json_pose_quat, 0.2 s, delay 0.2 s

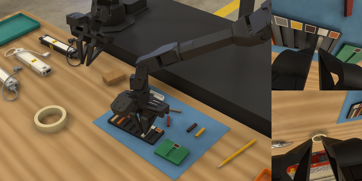R 398 -202 124, 58 9 -81, -12 99 2, 20. L 431 80 25, 19 11 -98, -12 99 9, 7. Camera 952 643 790, -52 -58 -63, -70 71 -7
{"right": {"position": [0.398, -0.202, 0.124], "rotation": [0.308, -0.055, 0.949, 0.028], "gripper": 0.020}, "left": {"position": [0.431, 0.080, 0.025], "rotation": [0.099, -0.058, 0.992, 0.049], "gripper": 0.007}}

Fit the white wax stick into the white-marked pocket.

{"right": {"rotation": [0.308, -0.055, 0.949, 0.027]}, "left": {"position": [0.433, 0.079, 0.024], "rotation": [0.120, -0.062, 0.991, 0.020], "gripper": 0.005}}
